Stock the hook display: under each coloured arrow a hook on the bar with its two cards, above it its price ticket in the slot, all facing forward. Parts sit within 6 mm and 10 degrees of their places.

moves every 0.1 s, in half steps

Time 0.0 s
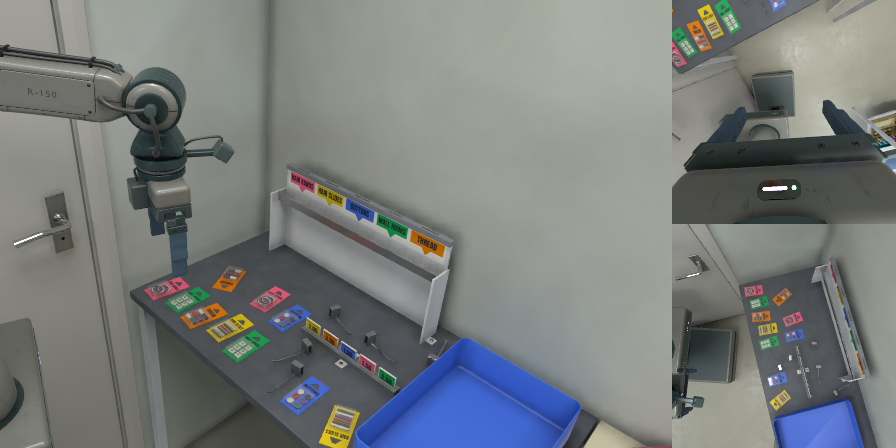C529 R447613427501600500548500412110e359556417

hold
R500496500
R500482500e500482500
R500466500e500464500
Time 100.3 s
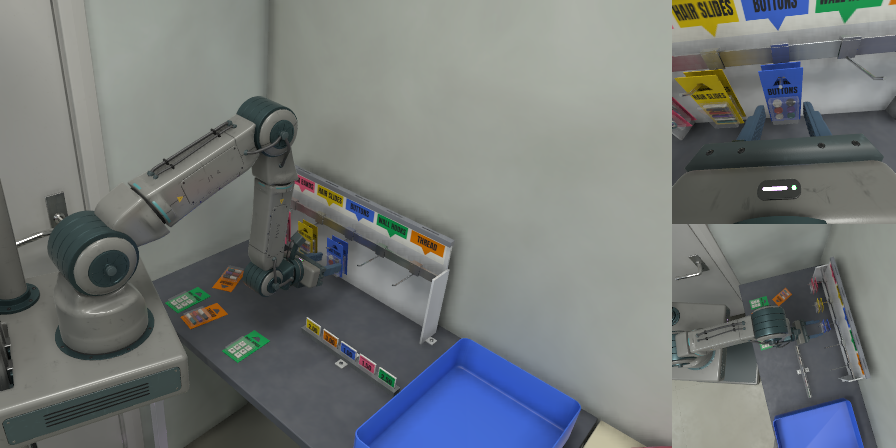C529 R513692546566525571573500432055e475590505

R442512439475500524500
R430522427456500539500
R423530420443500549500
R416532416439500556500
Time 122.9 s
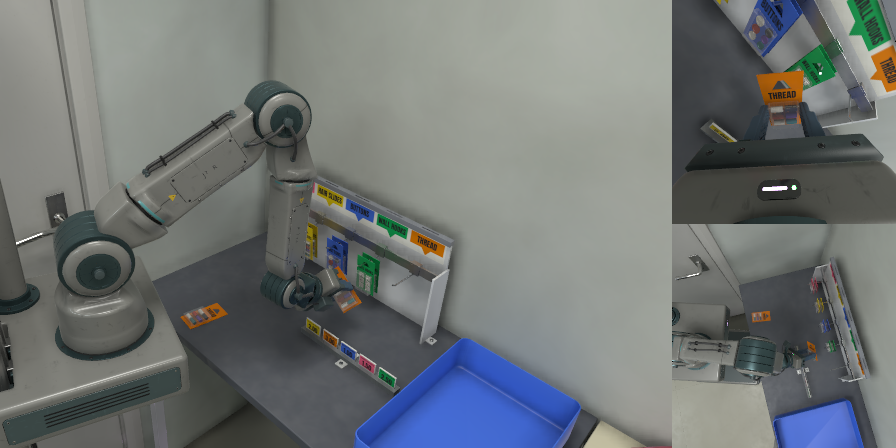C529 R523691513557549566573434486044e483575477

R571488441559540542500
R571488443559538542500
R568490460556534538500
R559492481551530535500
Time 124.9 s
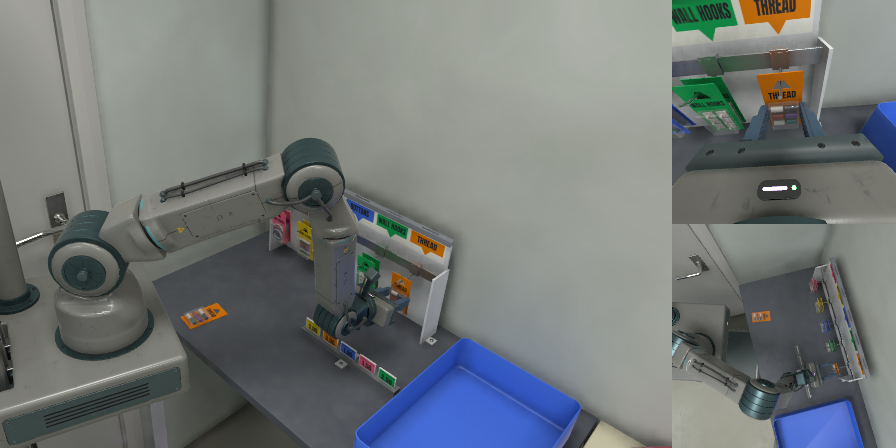C529 R555691514567525570573499431044e498592456

R515508517503500499500
R508506510
hold
hold
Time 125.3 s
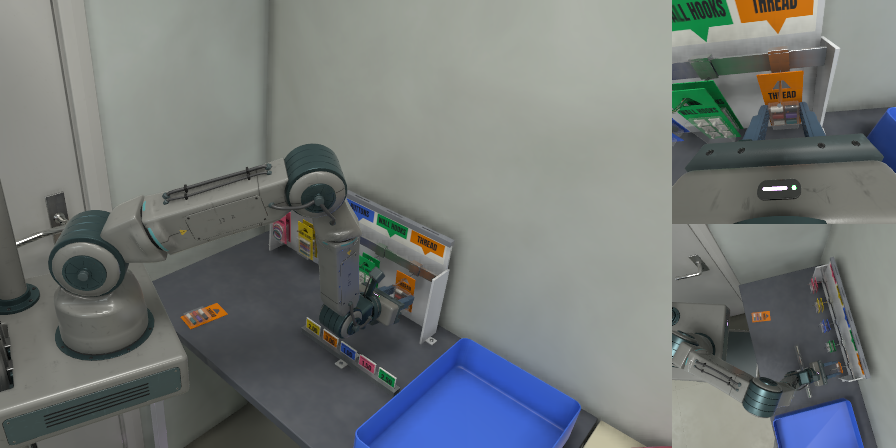C529 R558692516567524571573500431044e499594457

hold
R501500498500500500511
hold
hold
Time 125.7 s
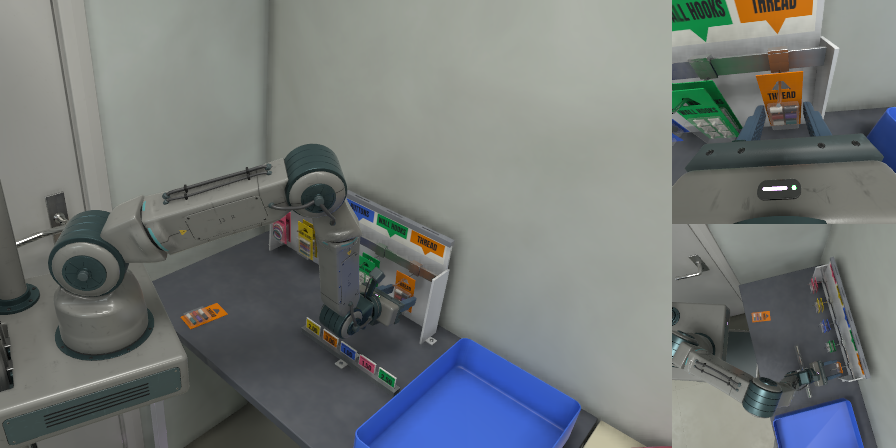C529 R558692516567524571573500431055e499594457

hold
R493498493
R483498482
R466498476496500502500
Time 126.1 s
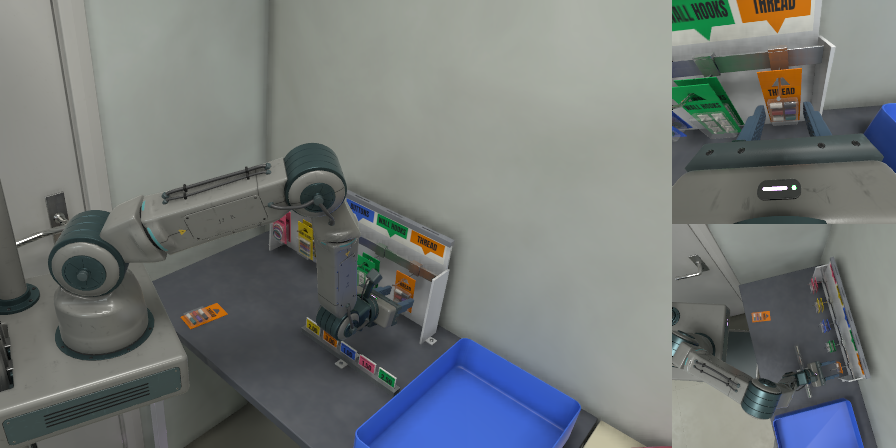C529 R555692514567524570573500431055e499594456

R447500476492500509500
R425502488483500520500
R405508504472500532500
R390512516465500540500
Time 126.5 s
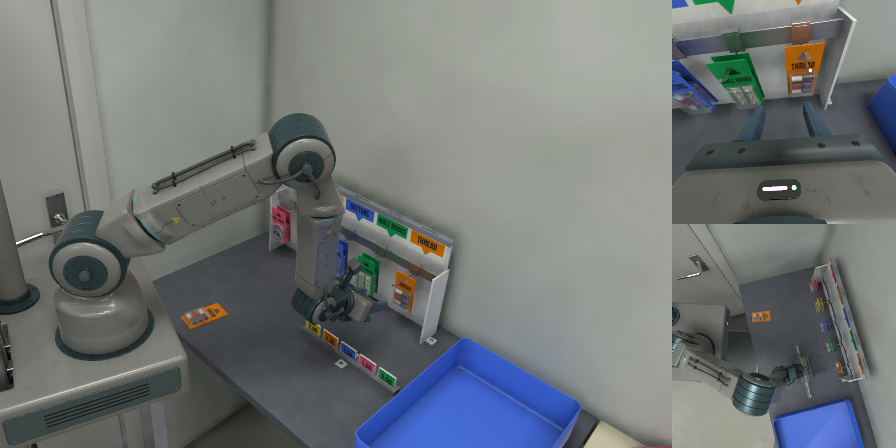C529 R538693512561547565572502431055e493582458

R384514519462500542500
R381514517462502542500
R379514515464502541500
R378512517465502540500
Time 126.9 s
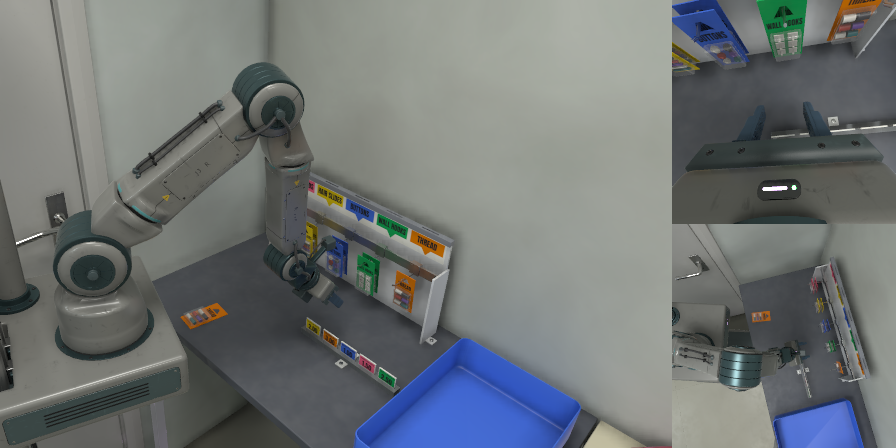C529 R512696515542578547570504429055e479566470

R379512515466502538500
R379512515468502536500
R380512514468502536500
R380510514469502535500
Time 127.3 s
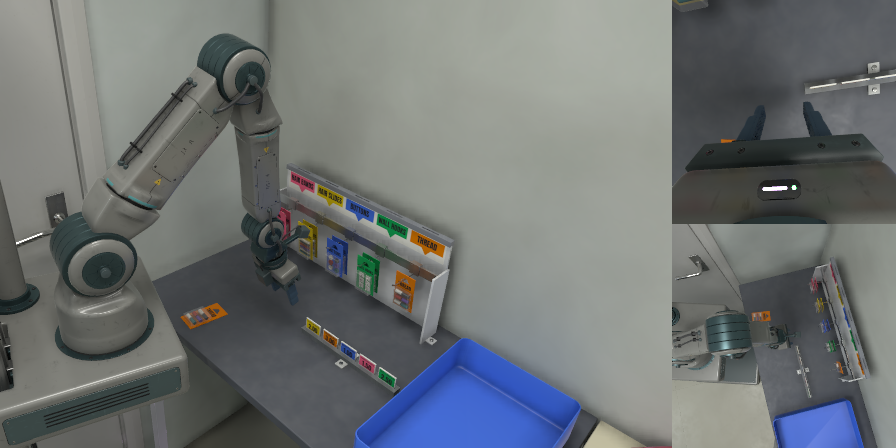C529 R485698518520595525568505427055e463558484

R380508514471504531500
R378510513472504529500
R380510514472502529500
R383510513472502529500
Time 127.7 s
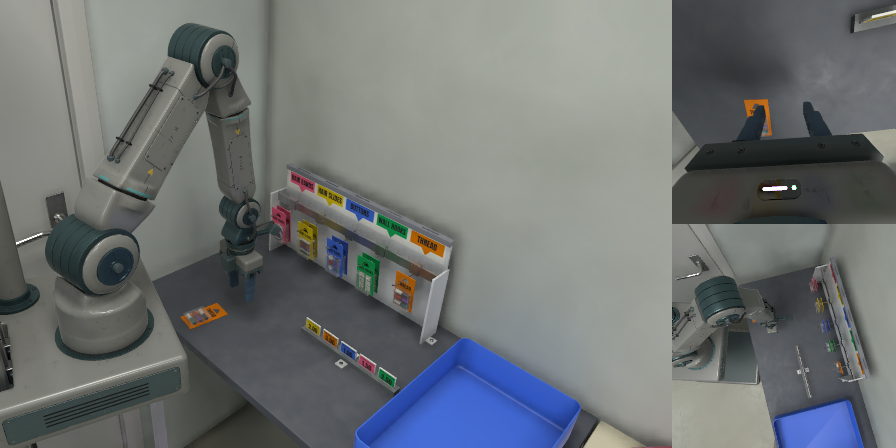C529 R458701521498600504565504424055e448557497

R385510510473502528500
R398520508474502526500
R425538507475504524500
R455548504479502522500
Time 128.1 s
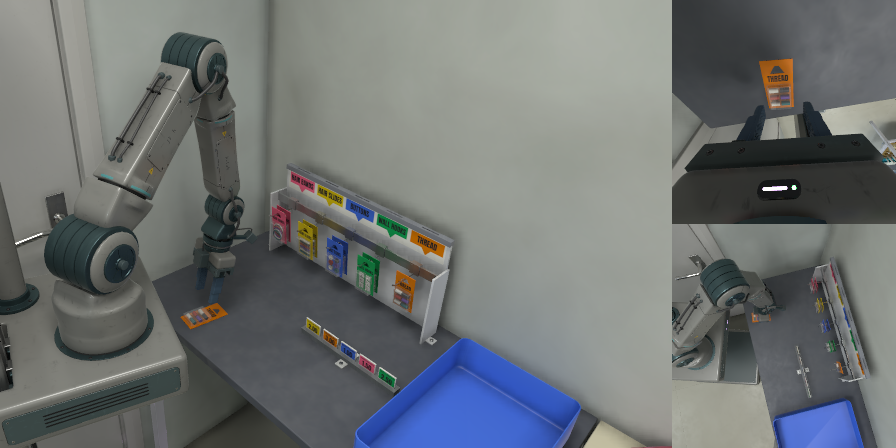C529 R439707523480597485563501422055e442564508

R479544503485502516500
R493530500492502509500
hold
R500502500
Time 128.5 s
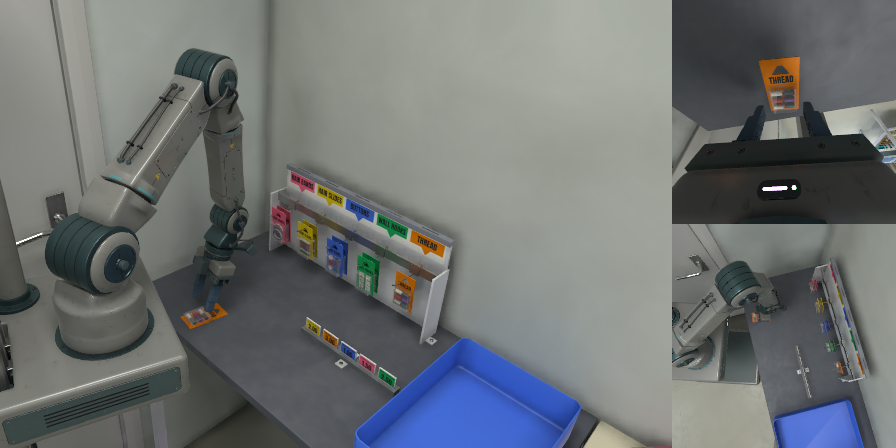C529 R437712523474594479562500422055e445572514

R500500500
hold
R500506500
R500514500499500502500
R502522501
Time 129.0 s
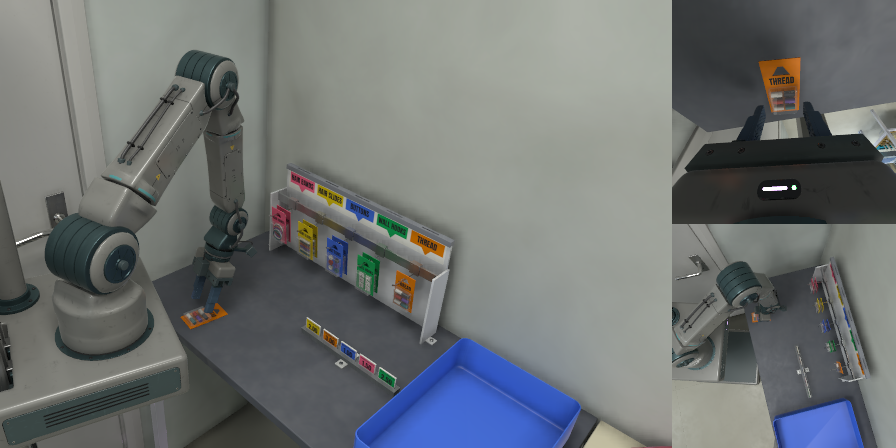C529 R437714523473594479562500422055e446573515

R502528501
R500530500
R500526500
R502518501500500500497
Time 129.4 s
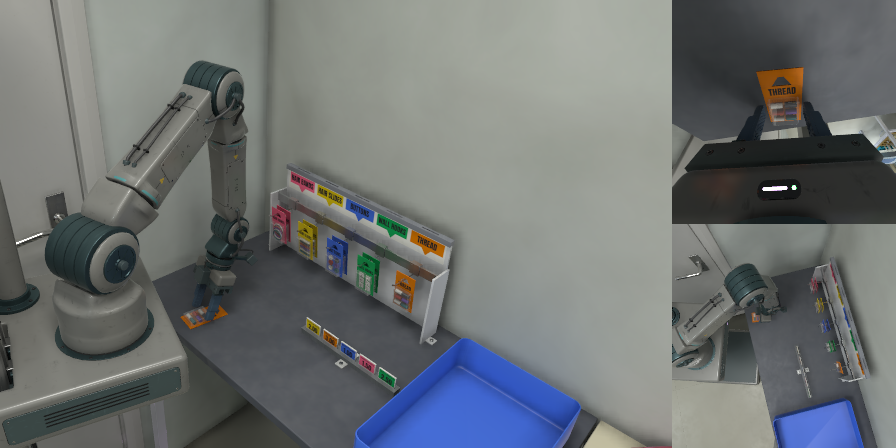C529 R437720523473594479562500422055e448579518

R500508500500500500496
R500502500
R500500500501500498497
hold
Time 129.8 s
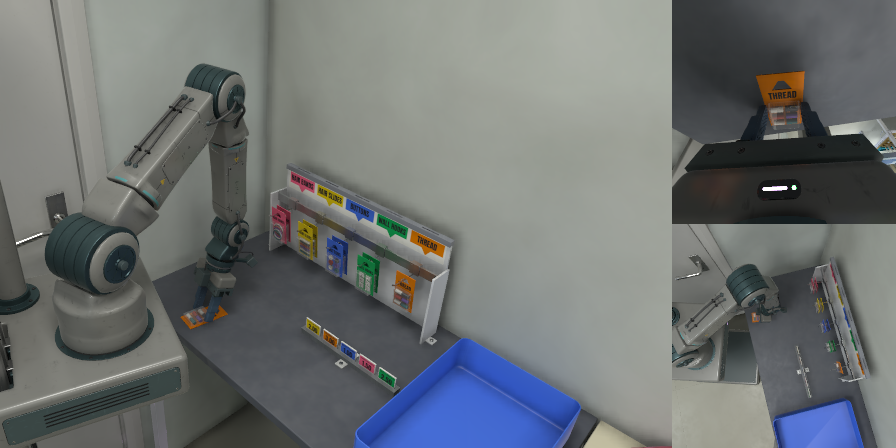C529 R437721523474594479562500422048e448580518

R500498500500500500497
hold
R501500498500500500497
hold
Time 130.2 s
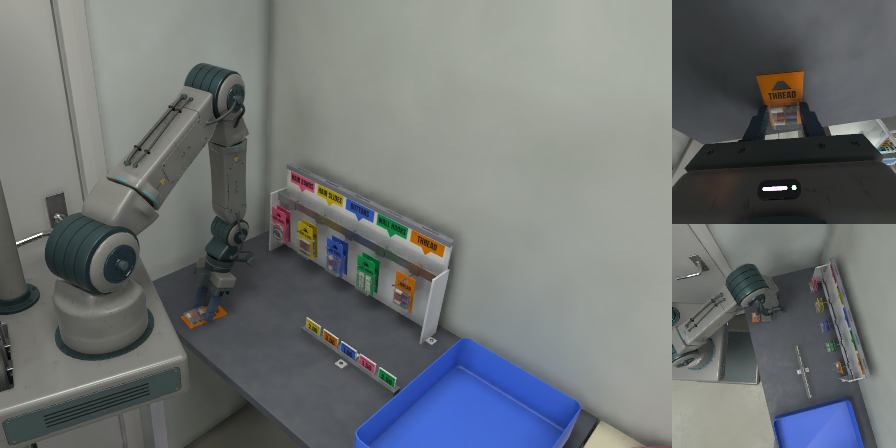C529 R437721523474594479562500422044e448580518

hold
R500490500
R500472500
R511458502505498496500
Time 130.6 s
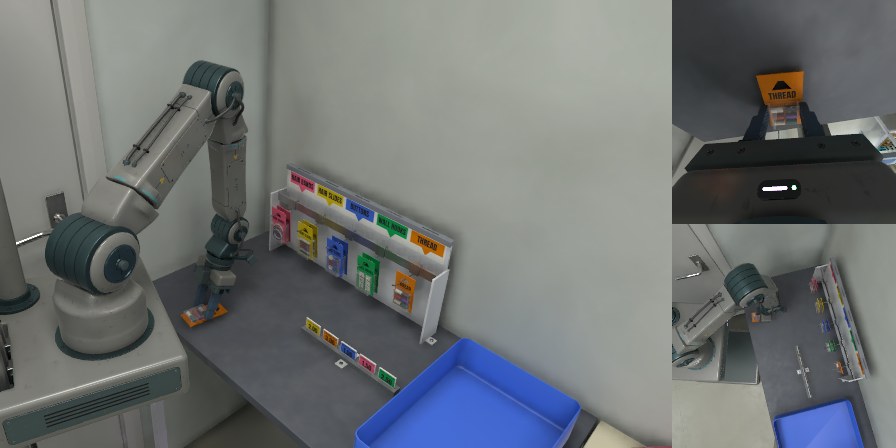C529 R437718523474594479562500422044e448577517

R529452502511498490500
R557456503522498481500
R588462504532496468500
R609466503539496461500
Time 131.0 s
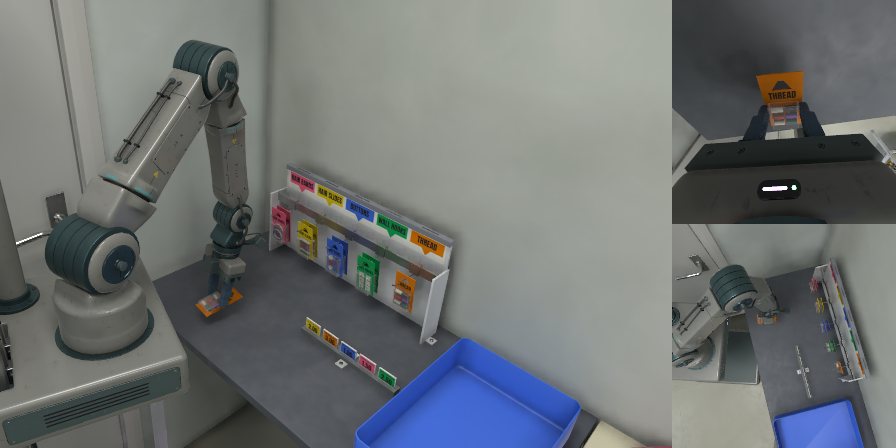C529 R449709524488599494564503423044e447566508

R620468498541496457500
R623470488540496456500
R622470483538496458500
R621472477537496460500e564500436
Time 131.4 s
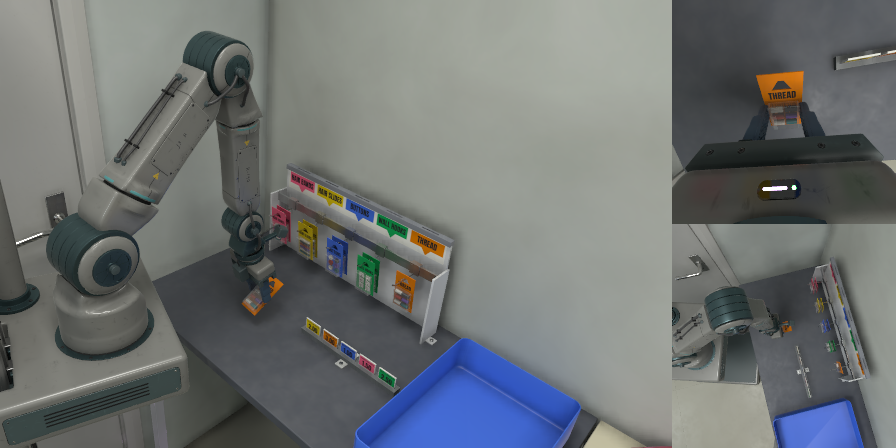C529 R476702522519595525568505427044e457560493

R620474472534496462500
R617474468532496464500
R619474462532498464500
R619476457531498465500
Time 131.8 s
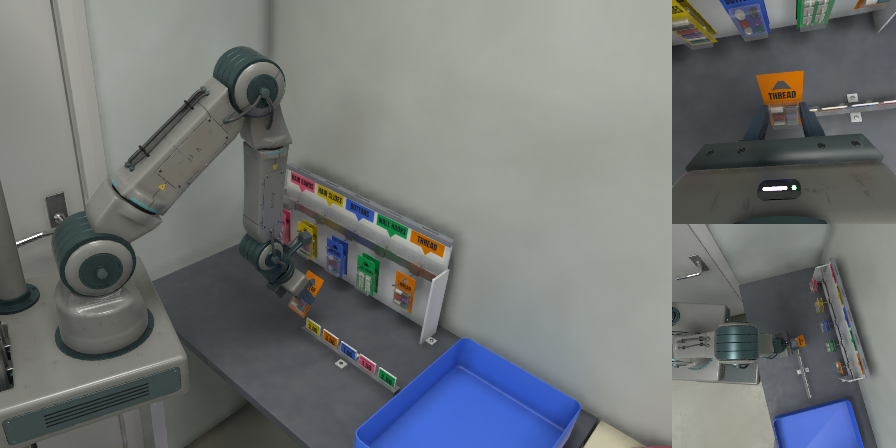C529 R503696515542577547571504430044e472563479

R617476454530498467500
R615478450528500468500
R614478447527500469500
R606480456525500471500
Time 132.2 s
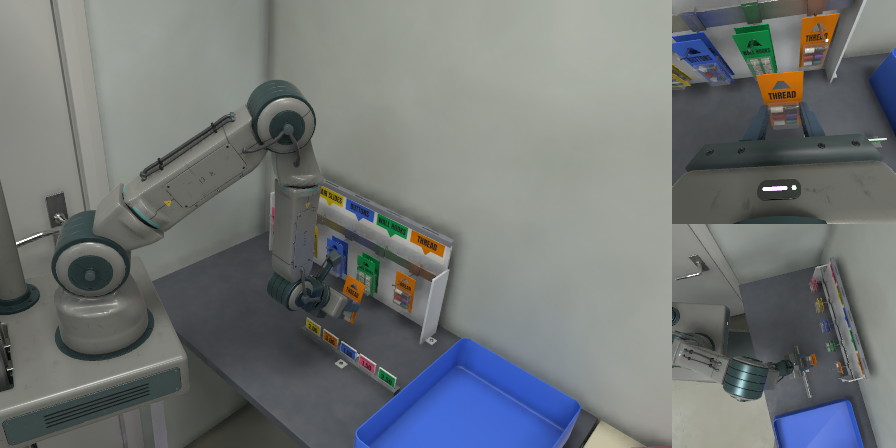C529 R528691504558553562573501431044e486572464

R592484471523500475500
R573490494518500479500
R551496516512500484500
R529498518508500491500
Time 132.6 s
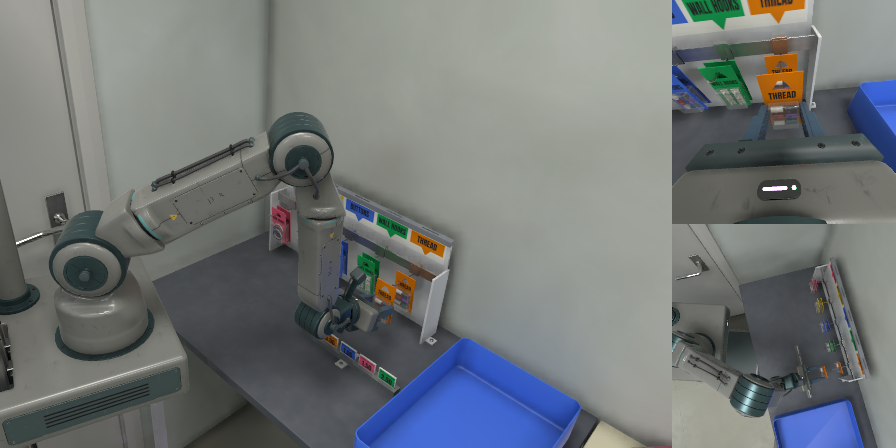C529 R545688502564535568573500432044e493582458

R511498509
hold
hold
hold
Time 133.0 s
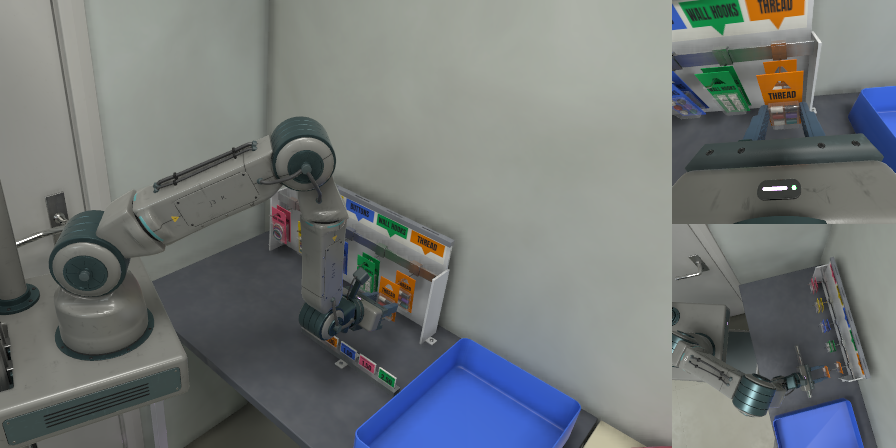C529 R546688503565532569573500432044e494583458

R508504510501502498500
R514506519
R518510523504500498500
R520510525505500496500
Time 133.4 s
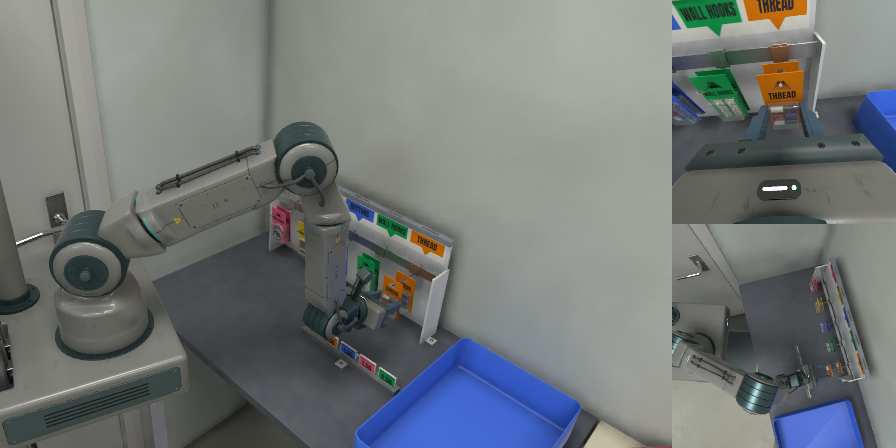C529 R549690507566530569573500431044e495586459

R524508525506500494500
R525506528507500493500
R521506523
R512508515502500497500
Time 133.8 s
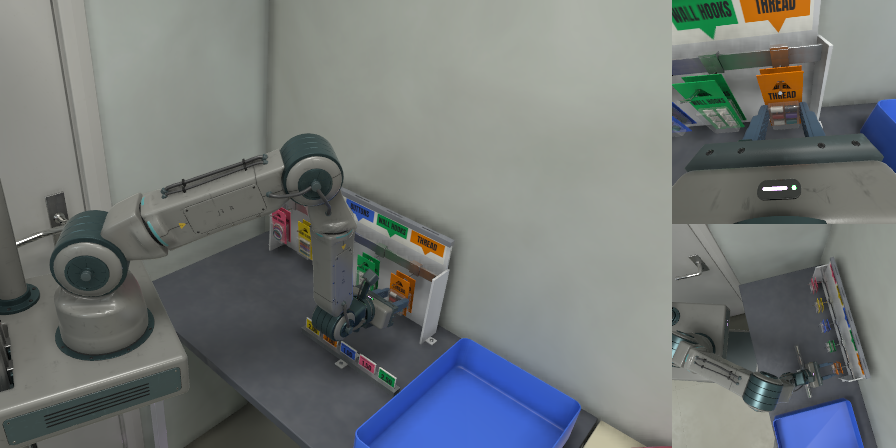C529 R554691513567525570573500431044e497591461

R506504506
hold
hold
hold
R500500500500500500511
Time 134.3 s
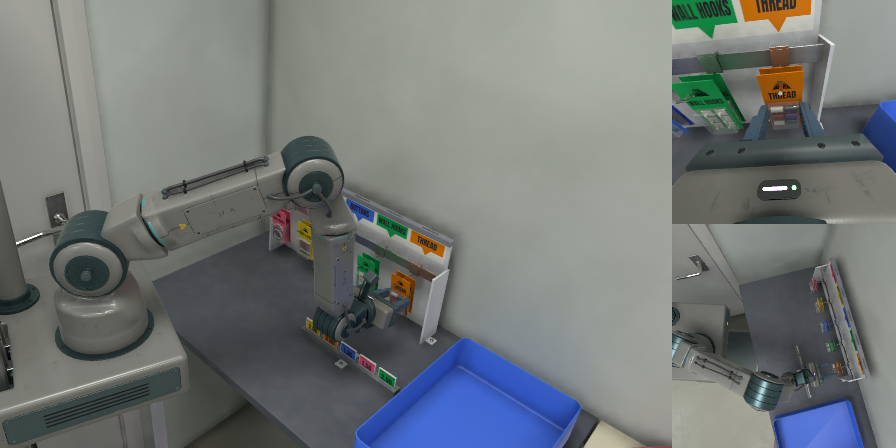C529 R555692513567524570573499431044e497593462

hold
hold
hold
R494500494
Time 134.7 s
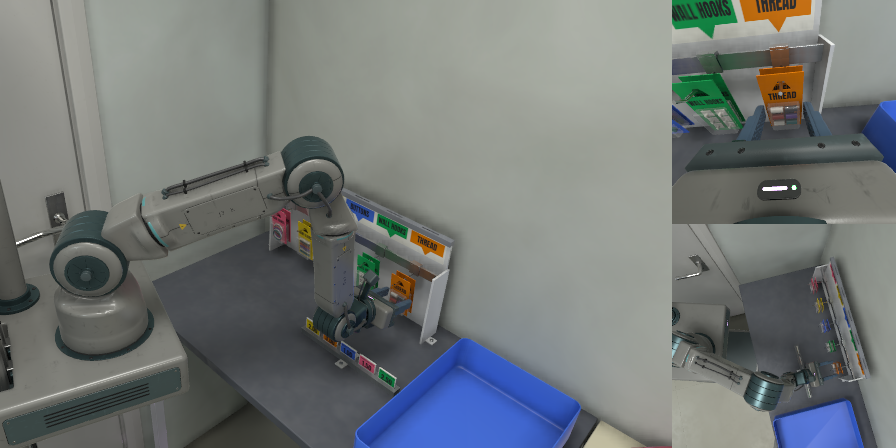C529 R554692513567524570573499431055e497593462

R483498482
R474498474502502508500
R471500475502506520500
R471504482501514536472
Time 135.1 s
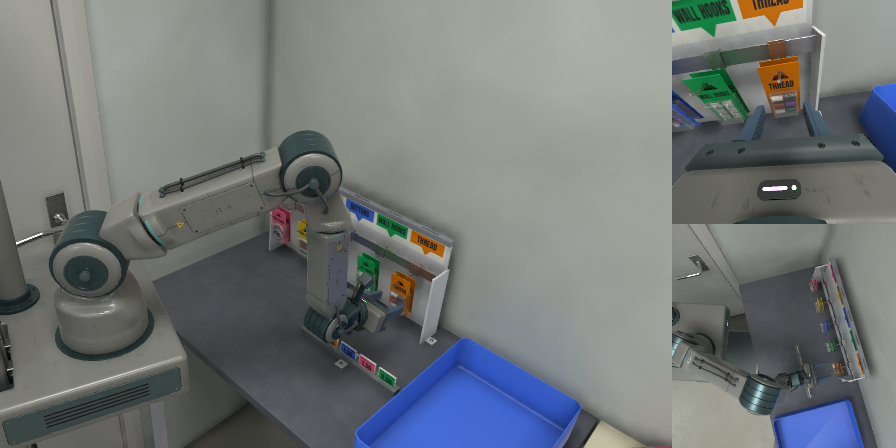C529 R549692508566531568570507429055e496589459

R473510490501524555500
R478512493500532567500
R479514492498536570500
R480514483497540569500
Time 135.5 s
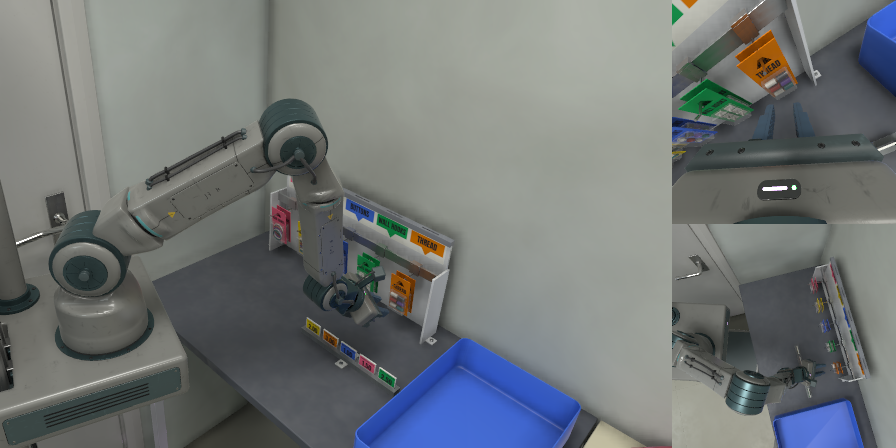C529 R544695506559562552539535415027e490576458

R480514471495544568500
R481514459493548564500
R482514450491550563500
R481516441487552561500
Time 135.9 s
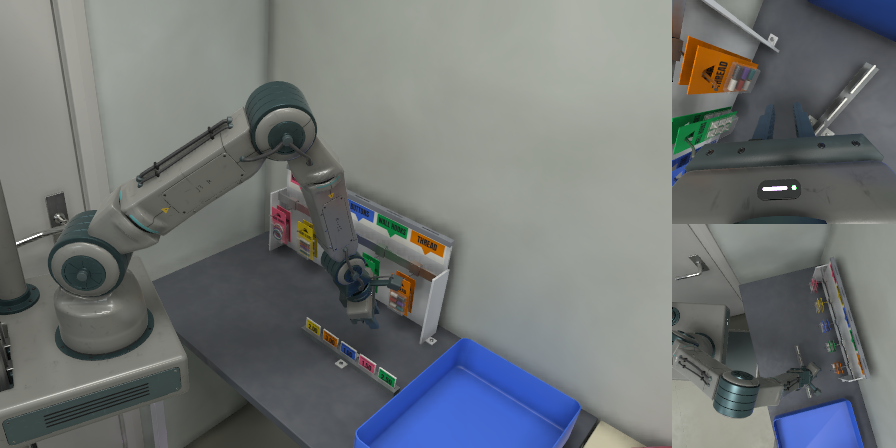C529 R540698496537588530487537408027e485569455

R482516432485554557500
R482520434483554553500
R485530438479554548500
R490536453478546538500e520536543
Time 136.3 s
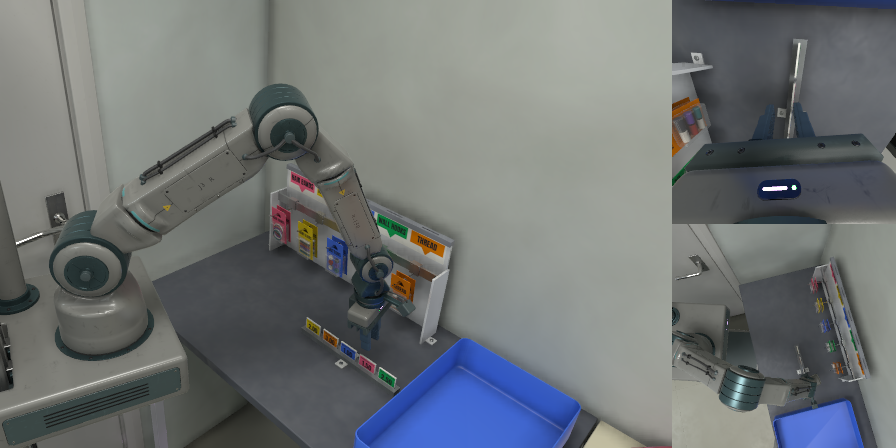C529 R537703483509599507441511420027e486571460

R495534478482532524500
R496526491488518511500
R499512497495506504500
hold
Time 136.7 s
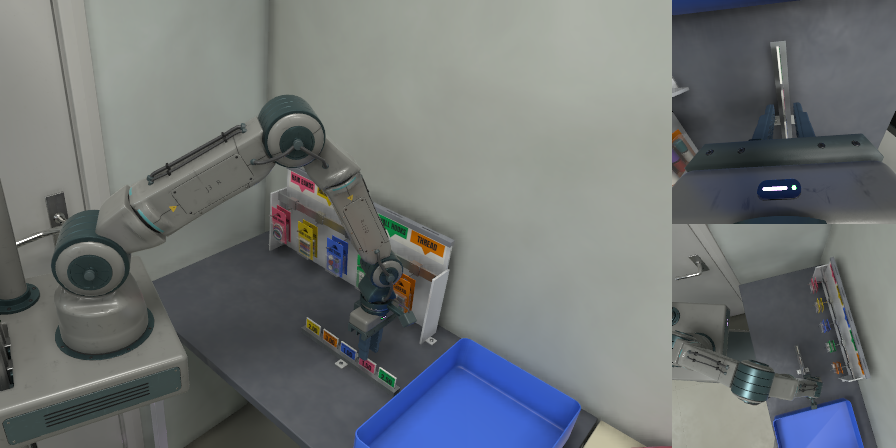C529 R537707481501600500431500427027e488577466

hold
hold
R500514500
R500526500
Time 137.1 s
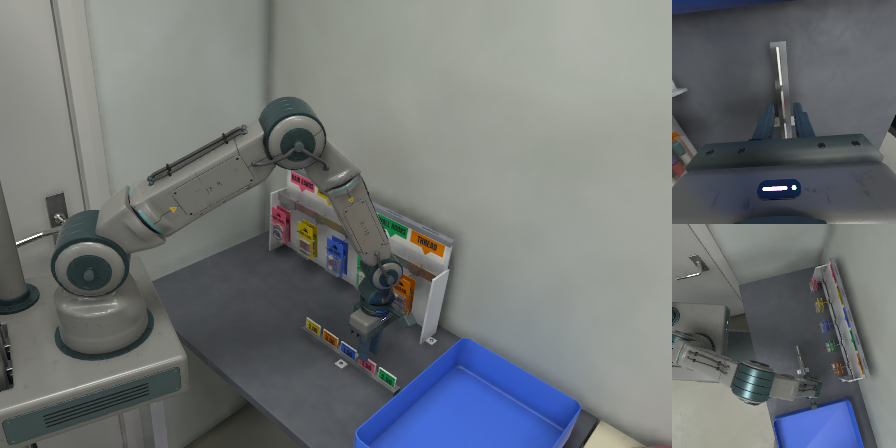C529 R537709481501600500431500427027e489578466

R500532500
R500530500
R500518500
R500506500500500500474
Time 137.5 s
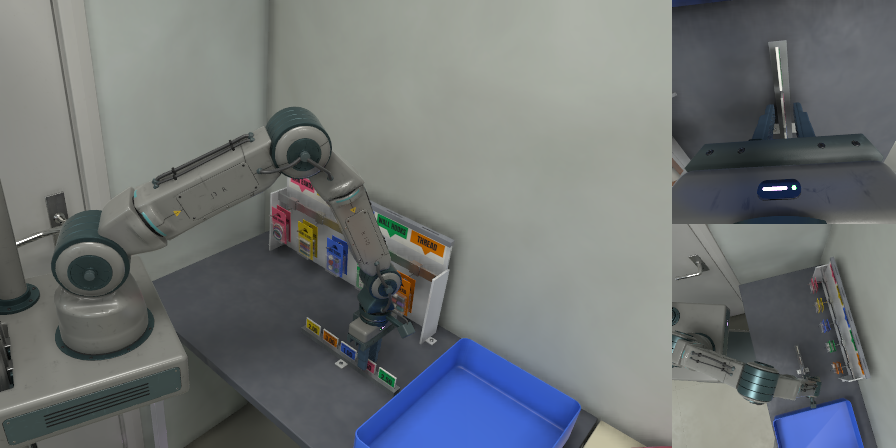C529 R537714481501600500432500427027e491582467

hold
hold
hold
R500498500
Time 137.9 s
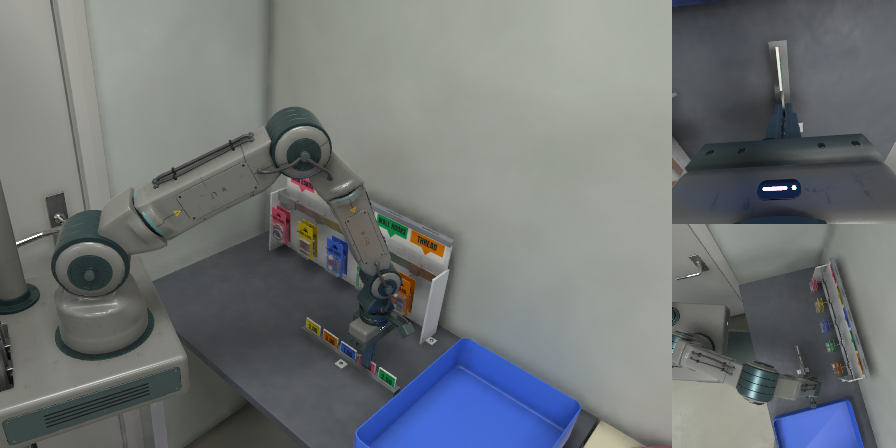C529 R537714481501600500432500427003e491582467

R500482500
R498464503
R489446517
R482434536501500498500
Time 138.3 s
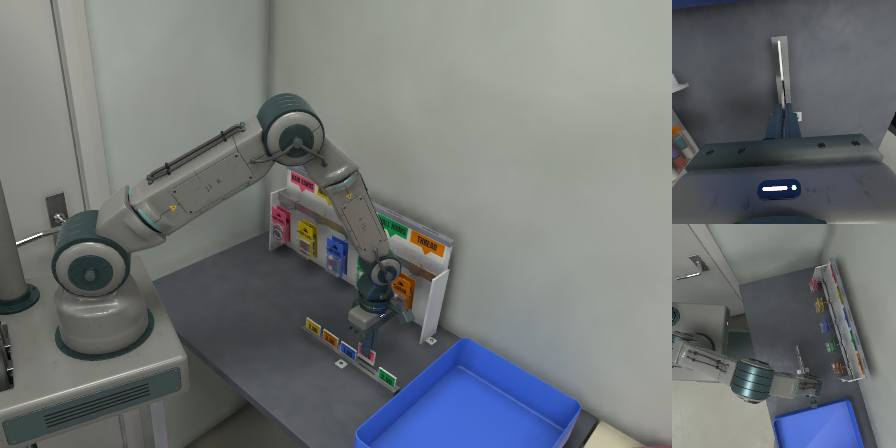C529 R536705484501600500432501427003e488577467

R474430559502500497500
R465430577
R461430587503500499500
R459430590504500498500
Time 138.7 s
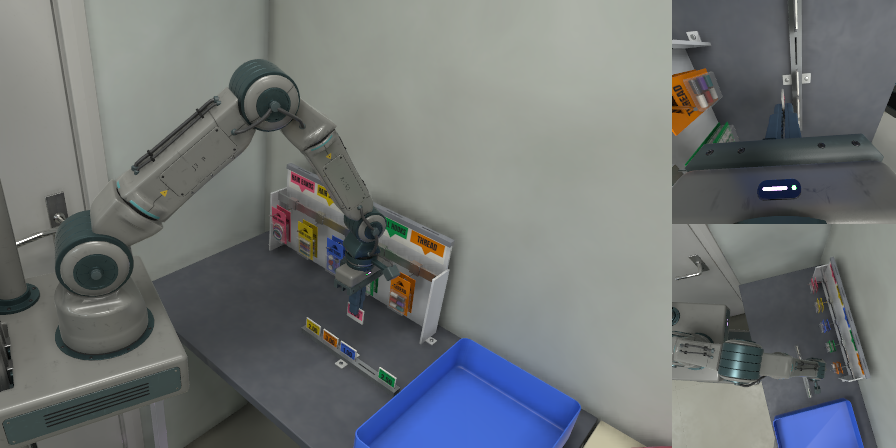C529 R528690501503600502432504427003e477565474

R459432590505500496500
R459434590
R461436591504500498500e452472524
R462438594504500498500e454476520
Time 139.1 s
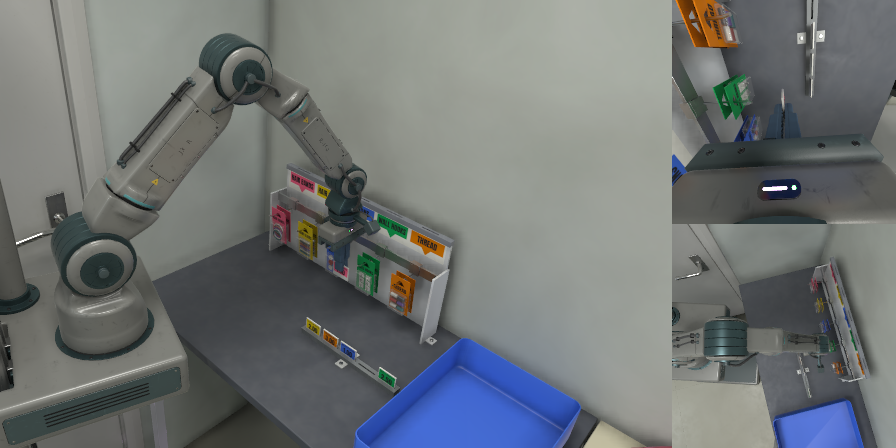C529 R518675521505600505432508427003e464557480

R461440596504500498500e456480524
R459442597504500498500e458484528
R459444597502500497500e460490529
R461446599503500495500
